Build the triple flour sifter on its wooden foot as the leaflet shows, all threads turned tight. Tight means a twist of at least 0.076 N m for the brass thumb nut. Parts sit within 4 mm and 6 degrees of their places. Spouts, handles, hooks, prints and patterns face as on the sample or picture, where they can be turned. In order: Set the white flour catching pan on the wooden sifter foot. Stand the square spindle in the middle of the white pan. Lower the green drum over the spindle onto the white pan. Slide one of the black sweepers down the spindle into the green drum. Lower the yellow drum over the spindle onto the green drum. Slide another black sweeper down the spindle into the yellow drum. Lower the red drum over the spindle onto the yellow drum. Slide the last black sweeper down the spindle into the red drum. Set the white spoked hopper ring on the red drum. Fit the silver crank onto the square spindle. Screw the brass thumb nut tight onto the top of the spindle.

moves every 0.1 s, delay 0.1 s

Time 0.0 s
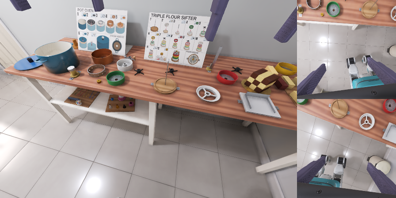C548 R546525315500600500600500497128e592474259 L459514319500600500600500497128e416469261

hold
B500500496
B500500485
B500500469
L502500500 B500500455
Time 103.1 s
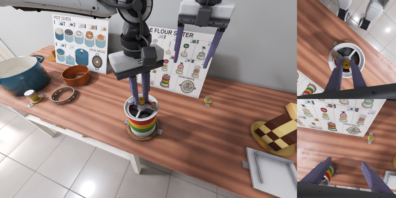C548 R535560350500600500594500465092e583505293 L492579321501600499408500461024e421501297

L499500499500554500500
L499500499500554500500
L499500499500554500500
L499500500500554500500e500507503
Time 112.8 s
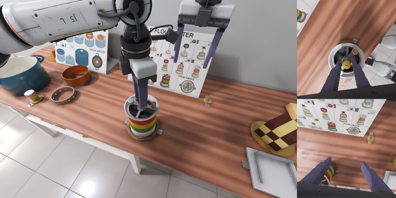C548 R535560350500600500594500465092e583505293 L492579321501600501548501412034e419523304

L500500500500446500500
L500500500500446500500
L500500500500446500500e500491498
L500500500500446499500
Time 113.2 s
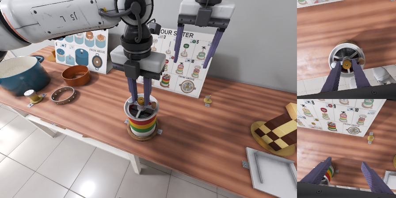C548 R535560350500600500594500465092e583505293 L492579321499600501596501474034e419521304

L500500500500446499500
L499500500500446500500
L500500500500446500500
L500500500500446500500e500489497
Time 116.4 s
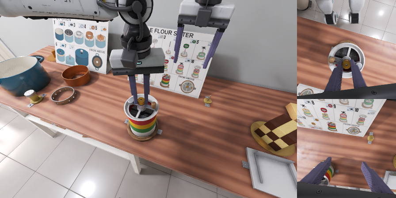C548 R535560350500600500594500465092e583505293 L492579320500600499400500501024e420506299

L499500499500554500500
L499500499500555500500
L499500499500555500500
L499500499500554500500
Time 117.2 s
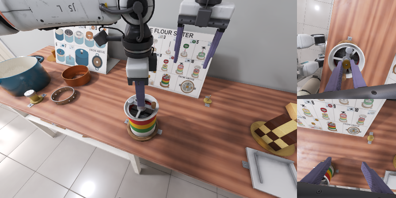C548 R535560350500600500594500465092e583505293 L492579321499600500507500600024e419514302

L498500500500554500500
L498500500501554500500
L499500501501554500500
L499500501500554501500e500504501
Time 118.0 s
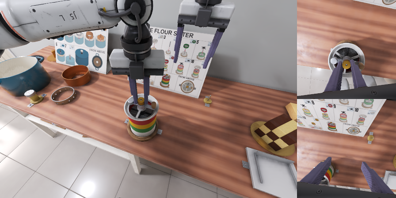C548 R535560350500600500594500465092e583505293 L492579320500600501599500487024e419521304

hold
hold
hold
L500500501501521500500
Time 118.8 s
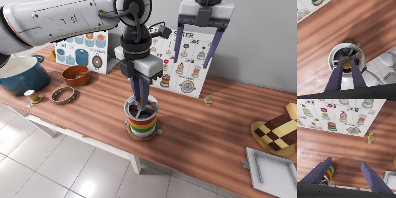C548 R535560350500600500594500465092e583505293 L492579320501600501571500429024e419524304

hold
L500500501501501500510
hold
L500500501500500500500
hold
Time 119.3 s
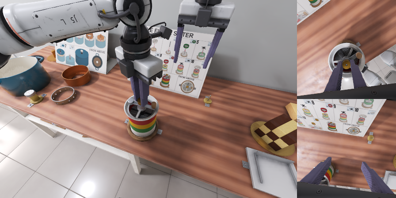C548 R535560350500600500594500465092e583505293 L492579320501600501570500428024e419524304

hold
L500500499
L500493499
L499481499
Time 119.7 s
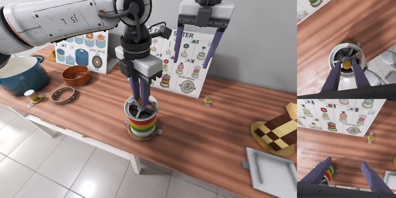C548 R535560350500600500594500465092e583505293 L492579321501600501570500428034e419524304

L493472494e495483495
L481470485
L470473477
L462480471
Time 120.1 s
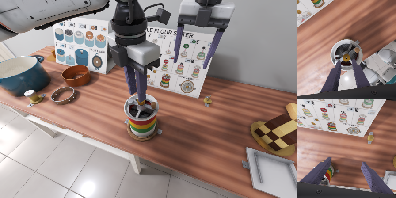C548 R535560350500600500594500465092e583505293 L488569317501600501570500428034e415518302

L459486468e458486476
L457491467e456486471
L458493467
L460495469
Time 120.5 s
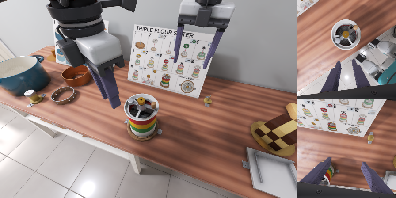C548 R535560350500600500594500465092e583505293 L468562302501600502570501428034e394513289

L467496475
L477498482
L488499490
L495500496
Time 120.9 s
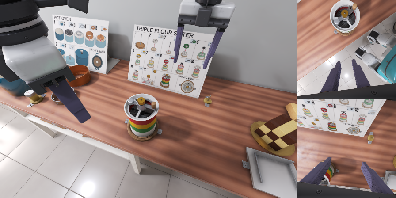C548 R535560350500600500594500465092e583505293 L457560293501600502570500428034e385515282

hold
hold
hold
hold
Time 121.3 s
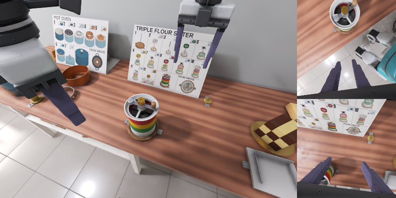C548 R535560350500600500594500465092e583505293 L456560292501600501570500428034e384515281

hold
hold
hold
hold
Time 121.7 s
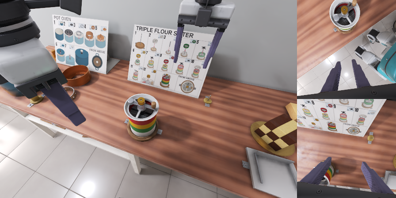C548 R535560350500600500594500465092e583505293 L456560292501600501570500428034e384515281

hold
hold
hold
hold
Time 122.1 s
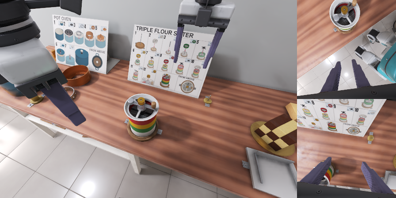C548 R535560350500600500594500465092e583505293 L456560292501600501570500428034e384515281

done
